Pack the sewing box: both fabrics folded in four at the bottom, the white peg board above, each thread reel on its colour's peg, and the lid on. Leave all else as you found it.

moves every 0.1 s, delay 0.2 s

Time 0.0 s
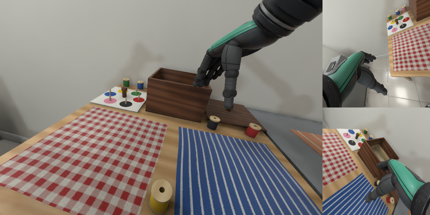C529 R532522316500600500475499597096t515488623i521606624m504606625r487607622l472604602e610516271 L429520272500600500525500403096t515512623i521394624m504394625r487393622l472396602e381519202 E484501

hold
R500497499 L500497499
R500492498e499497501 L501492498e500497502
R501486498501500500500e498493501 L501486498501500500500e501492502
R501480497e498487499 L501481498e501487501
R501476497501500500500e497484499 L501477497e502484502
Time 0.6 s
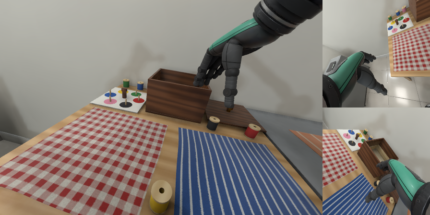C528 R531521316499600500475499597096t515488623i521606624m504606625r487607622l472604602e609517272 L429520273500600501525501403096t515512623i521394624m504394625r487393622l472396602e381520203 E484501

R500477498e497483499 L500478498e502483502
R500478500e498480497 L500478499e502480499
R500475500e499475494 L500475500501500500500e503476496
R500477499e500476493 L501477499e502477495
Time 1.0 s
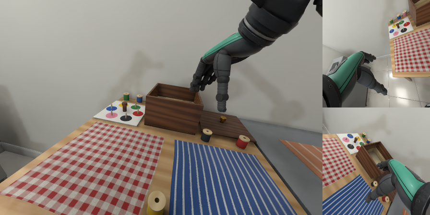C525 R530523322499600501474498597096t515488623i521606624m504606625r487607622l472604602e606523278 L427522277500600501526501403096t515512623i521394624m504394625r487393622l472396602e380525209 E484501

R500480499e500478493 L500480499e502478495
R500480500e500478493 L500480500e502477495
R500480500e500478493 L500480500e503477495
R500482500e500480494 L500482500e502480496
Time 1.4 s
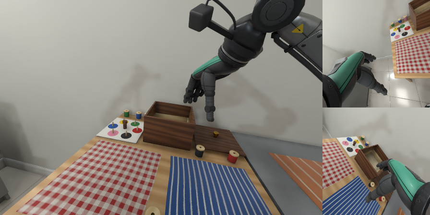C521 R527528329499600501474499596096t515488623i521606624m504606625r487607622l472604602e604527284 L425527284500600502527502404096t515512623i521394624m504394625r487393622l472396602e380530214 E484501

R500484500e501482495 L500484500e502483498
R500484500e501483496 L500484500e502484497
R500484500e500484496 L500484500e503483497
R500486500e500485497 L500486500e503486497
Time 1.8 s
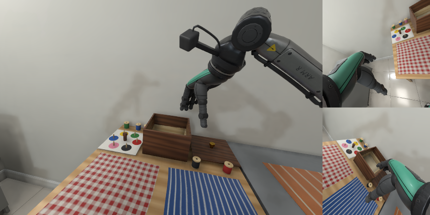C518 R525531335499600501473499596096t515488623i521606624m504606625r487607622l472604602e602529288 L424530289500600502527502404096t515512623i521394624m504394625r487393622l472396602e380533217 E484501

R500488500e500487496 L500488500e502488497
R500486500e500486496 L500487500e503485497
R500482500e500482495 L500482500e503482498
R500483500e500482495 L500483500e503483497
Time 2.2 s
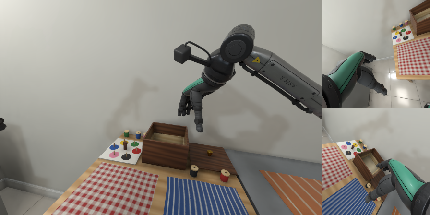C516 R524534339499600501473499596096t515488623i521606624m504606625r487607622l472604602e600531290 L423533293500600502527502404096t515512623i521394624m504394625r487393622l472396602e379535220 E484501

R500483500e500481495 L500483500e503483497
R499479500e499478494 L500479500e503479497
R500479500e499478495 L500480500e504480498
R500481500e499479495 L500481500e504480499
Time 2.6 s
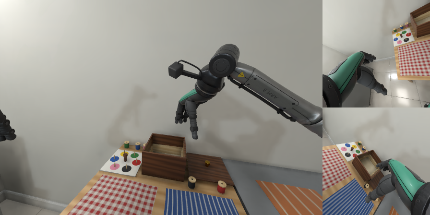C513 R522538345499600501473498596096t515488623i521606624m504606625r487607622l472604602e598535295 L421537299500600502528502404096t515512623i521394624m504394625r487393622l472396602e379539224 E484501

R500481501e499480495 L500481501499500500500e504481499
R500481501e499480495 L500481501e504481500
R500479501e498478495 L500479501e504481500
R499480500e498478495 L500480500e504481499
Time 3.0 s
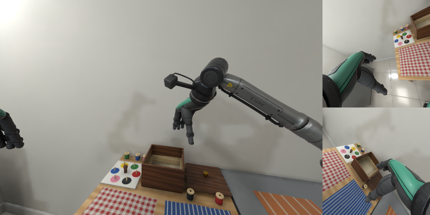C511 R520541351499600501472499596096t515488623i521606624m504606625r487607622l472604602e596537298 L419540304500600501528501404096t515512623i521394624m504394625r487393622l472396602e379542229 E484501

R499484501e499479495 L500483501e503483498
R500489501499500500500e500485496 L500489501e503489499
R500495501 L500494501e502497502
L500499501e502502504
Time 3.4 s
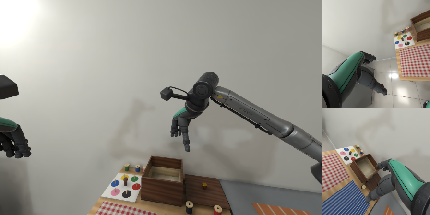C508 R518545357500600501472499596096t515488623i521606624m504606625r487607622l472604602e594540302 L417544310500600501528501404096t515512623i521394624m504394625r487393622l472396602e379546234 E484501

R500501501 L499500501499500500500
hold
hold
hold
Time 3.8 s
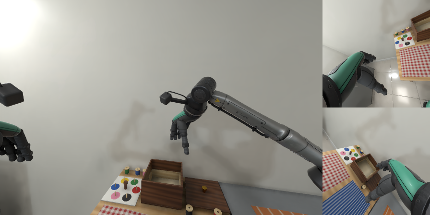C508 R518547358499600500472500596096t515488623i521606624m504606625r487607622l472604602e593540302 L417545311500600500528500404096t515512623i521394624m504394625r487393622l472396602e380548235 E484501

B500501498
B500505488
B500511472
B501517456
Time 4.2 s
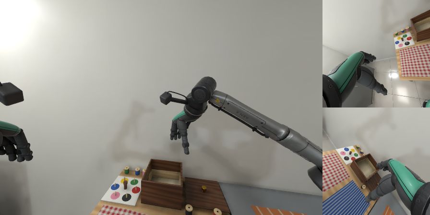C508 R518547358499600500472500596096t515488623i521606624m504606625r487607622l472604602e593540303 L417545311500600500528500404096t515512623i521394624m504394625r487393622l472396602e379548235 E484501

B502523443
B502527433
L499500500 B502528428
B502528428
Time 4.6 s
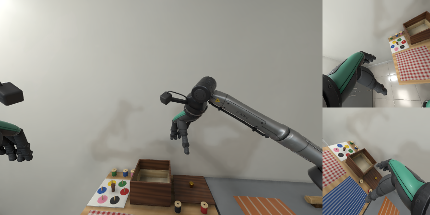C508 R518547358499600500472499596096t515488623i521606624m504606625r487607622l472604602e592540305 L417545311500600500528500404096t515512623i521394624m504394625r487393622l472396602e380548233 E484501

B502527431
B502524439
B501519452
B500513468
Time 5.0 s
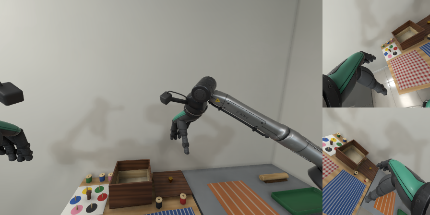C508 R518547358499600500472499596096t515488623i521606624m504606625r487607622l472604602e592540305 L417545311500600500528500404096t515512623i521394624m504394625r487393622l472396602e380548233 E484501

B500506485
hold
hold
hold
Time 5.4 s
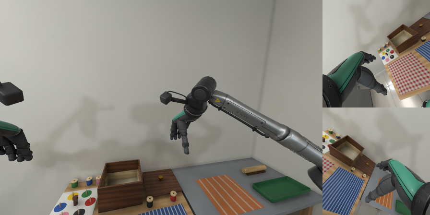C508 R518546358500600500472499596096t515488623i521606624m504606625r487607622l472604602e594540303 L417545311500600500528500404096t515512623i521394624m504394625r487393622l472396602e380548236 E484501

hold
hold
hold
hold
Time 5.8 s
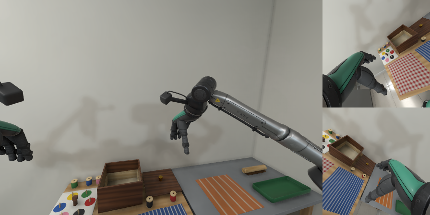C508 R518547358499600500472500596096t515488623i521606624m504606625r487607622l472604602e593540303 L417545311500600500528500404096t515512623i521394624m504394625r487393622l472396602e380548235 E484501

hold
E502507
E510528
E522561
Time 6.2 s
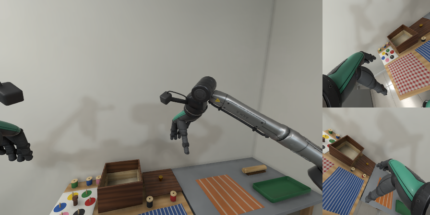C508 R518547358499600500472500596096t515488623i521606624m504606625r487607622l472604602e593540302 L417545311500600500528500404096t515512623i521394624m504394625r487393622l472396602e379548235 E484501

E535595
E543619
E546626
E541615
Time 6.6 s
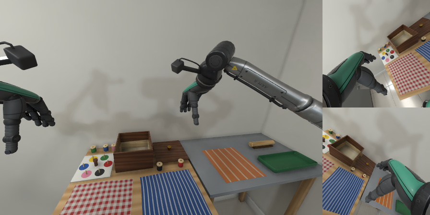C522 R530541355500600500481499598096t515488623i521606624m504606625r487607622l472604602e599534294 L425539318500600500519500402096t515512623i521394624m504394625r487393622l472396602e381542246 E489516

E531587
hold
hold
hold
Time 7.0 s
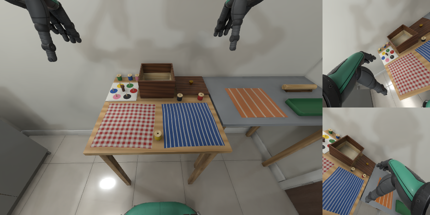C549 R550531352500600500497500600096t515488623i521606624m504606625r487607622l472604602e609525280 L440530332500600500503500400096t515512623i521394624m504394625r487393622l472396602e385532268 E499542

hold
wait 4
Li501500500r500505501
Lm501500500r500528499l501515506
Li502500500m502500500r501560477l505546502
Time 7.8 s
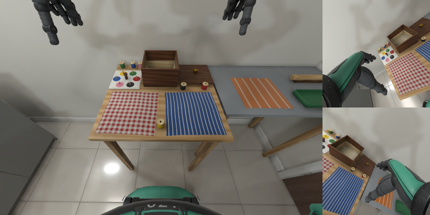C552 R552530352500600500499500600096t515488623i521606624m504606625r487607622l472604602e610524278 L442529334500600500501500400096t515512623i521394624m504394625r487393622l472396602e386532271 E500545

Lr502557452l507562477
Lr505531449l506545454
Lr501506470l504516459
Lr500500490l501500482
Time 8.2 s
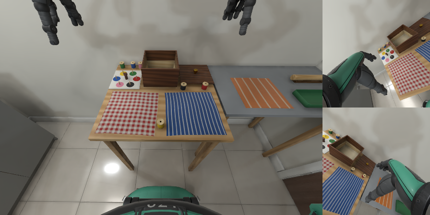C552 R552530352500600501499499600096t515488623i521606624m504606625r487607622l472604602e610524278 L442529334500600500501500400096t515512623i523395624m506394625r489454597l475445602e386532271 E500545

Ll501500496
Lr500500499l501500498
Ri501500500r500495501 Ll500499497
Rm501500500r500472499l501485506
Ri502500500m502500500r501440477l505454502
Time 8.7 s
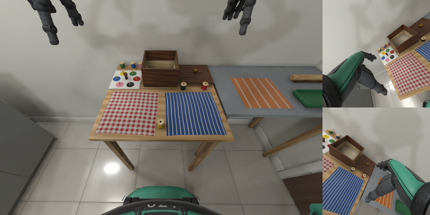C552 R552530352500600500499499600096t515488623i521606624m504606625r487607622l472604602e610524278 L442529334500600500501500400096t515512623i523394624m506394625r490460567l479462562e386532271 E500545

Rr502443452l507438477
Rr506470449l506455454
Rr502494471l504484459
Rr500500493
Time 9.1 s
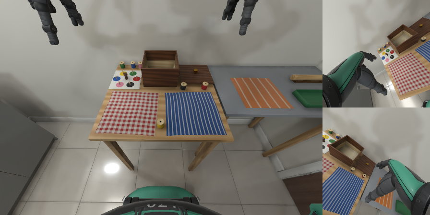C552 R552530352500600501499499600096t515488623i523605624m506606625r489546597l474555602e610524278 L442529334500600500501500400096t515512623i523394624m506394625r490460566l479461560e386532271 E500545

Rr500500497l501500495
Rl501501498
R499500500500500501500
R496501500500501503500
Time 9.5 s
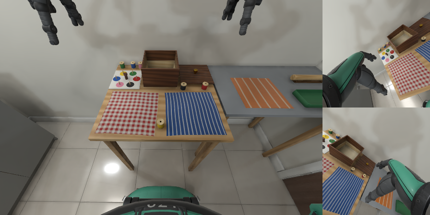C552 R552530352500600501499499600096t515488623i523606624m506606625r491540569l478538561e610524278 L442529334500600500501500400096t515512623i523394624m506394625r490460566l479461560e386532271 E500545

R493502501500502506500
R489502501500503508500e501500499
R486503501500505511500e501497498
R482503501500506514500e502500498
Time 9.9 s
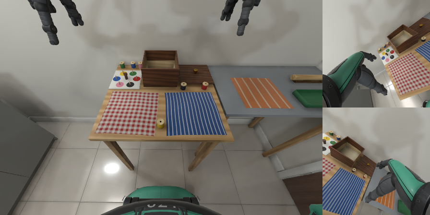C552 R550531352495600500500500600096t515488623i523606624m506606625r491540566l479539560e610524278 L442529334500600500501500400096t515512623i523394624m506394625r490460566l479461560e386532271 E500545

R479503501499507517500e502501498
R477505500498508519500e502501498
R475502500497509522500e503501497
R473503499495510524500e503502497
